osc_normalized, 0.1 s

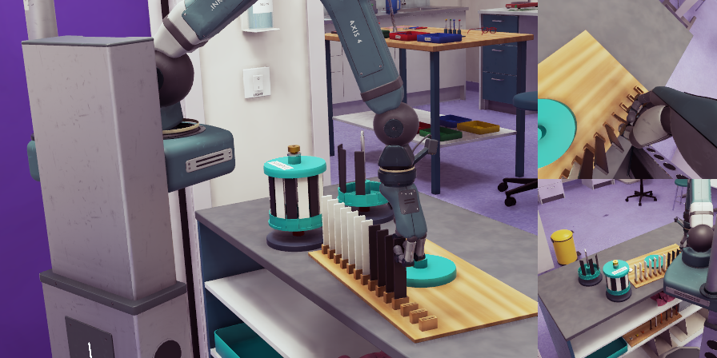R 277 -347 121, 30 52 -80, -39 -70 -60, 0, tips 17 49 120, 22 57 98, 4 60 103. Base. Camera -900 -1119 628, 71 65 -25, 66 -75 -6

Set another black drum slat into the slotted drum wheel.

[0.011, -0.012, 0.060, 0.000, 0.000, 0.000, 1.00, 0.000, 0.000, 0.000, 0.000, 0.000, 0.000, 0.000, 0.000, 0.000, 0.000, 0.000, 0.000]
